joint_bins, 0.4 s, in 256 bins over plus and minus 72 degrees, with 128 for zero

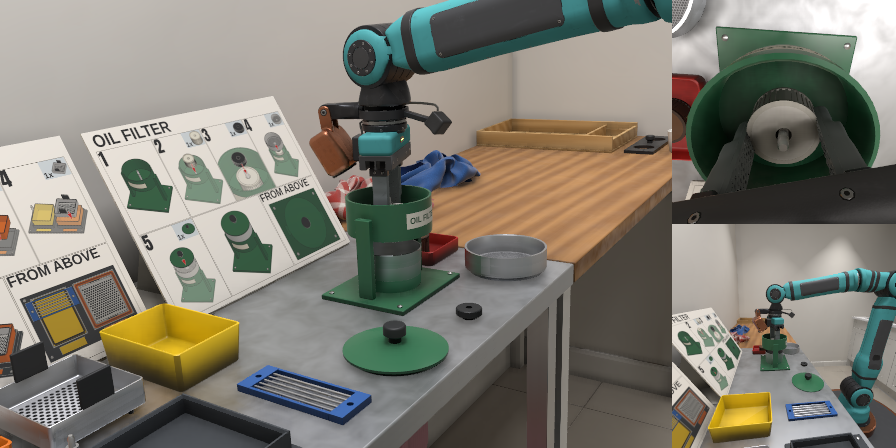R joints 5 -11 113 0 78 -22, 541 -45 119, 0 0 -100, -29 96 0, 51. Camera -23 837 401, 58 -77 -27, -81 -58 -6

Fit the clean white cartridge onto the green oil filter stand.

128 128 128 128 128 128 157
